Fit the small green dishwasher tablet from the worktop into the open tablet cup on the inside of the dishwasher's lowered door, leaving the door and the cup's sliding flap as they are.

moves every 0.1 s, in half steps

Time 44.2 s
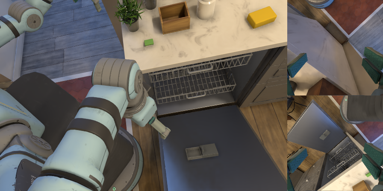C566 R477629282500600500421500561120e461554226 L413665422500600500421500561120e378627377

hold
R498500502
R494502506504506504500
R489502516510514508500
R483502527515522513500
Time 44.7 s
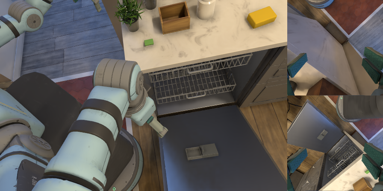C566 R476630284496600505426494567120e462555226 L413666422500600500421500561120e378627377

R477502537521532521500
R472500549525544529500
R468494559529552537500
R467486569532560547500
R467472579532570559500
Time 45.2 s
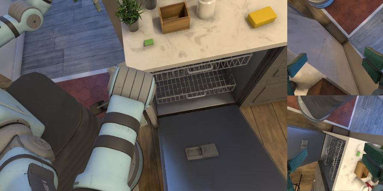C566 R468628300474589536472457586120e467563223 L413666422500600500421500561120e378627377

R471458583529576571500
R479446585527580585500
R491432584526584599500
R509418580523584617500
R531412569517580631500
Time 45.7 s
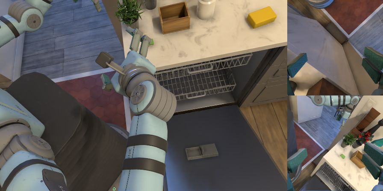C566 R466610321458544579575467558120e475579218 L413666422500600500421500561120e378627377

R554410560514574646500
R578416549512566662500
R599434534513556672500e520618497
R617458520513546684500e516626503
R626488509515534692500e506620512
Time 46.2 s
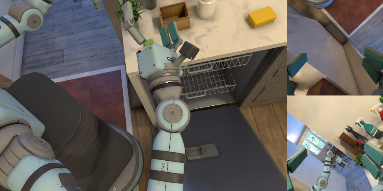C566 R491594331489486598540590517120e481604216 L413666422500600500421500561120e378627377

R630526505518524701500e503624516
R620560503522518701500
R602594504526512709500
R573620513526506707500
R537638523526502705500
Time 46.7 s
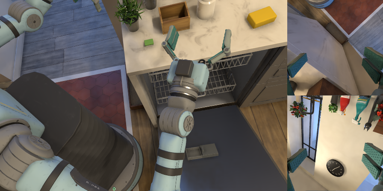C566 R517616332533490594406505534120e478634222 L413666422500600500421500561120e378627376

R497644536524500699500
R466638551511500686500
R452604562493498636500
R458564562475498577500
R474536557465498533500
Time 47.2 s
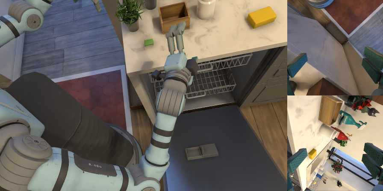C566 R510643345526526593464414535120e471656245 L413665422500600500421500561120e378627376

R482532557461500516500
R484540555458502512500
R476546553458504512500
R464542547460504512500
R454532542460502512500
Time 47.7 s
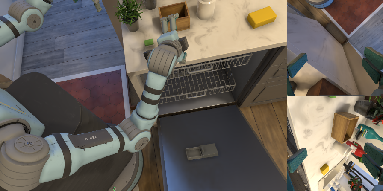C566 R502655361521564574476430567120e465658279 L413666422500600500421500561120e378627376

R443522536464498511500
R439512528468496511500
R441506522470496509500
R447500516474496509500
R454498512480496507500
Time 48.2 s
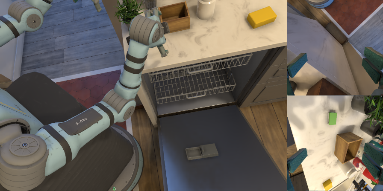C566 R487657368512583555479448583120e455652301 L413666422500600500421500561120e378627376

R462496507486496505500
R474496503490498504500
R488498502494498502500
hold
hold
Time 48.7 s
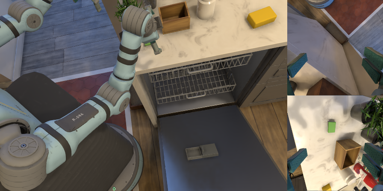C566 R483657369509586550478453586120e451649306 L413666422500600500421500561120e378626376

R494506504496500502460
R488514510490500506460
R487522515480502509460
R485524517474502511460
R485526517472502513460
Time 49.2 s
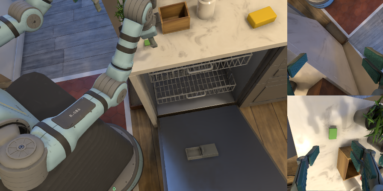C566 R480662373503594535482466592065e450644311 L413666422500600500421500561120e378627376

R485528515471502515471
R486528511473500515500
R490526508476500513500
R492526508480502509500
R492528508484502507500
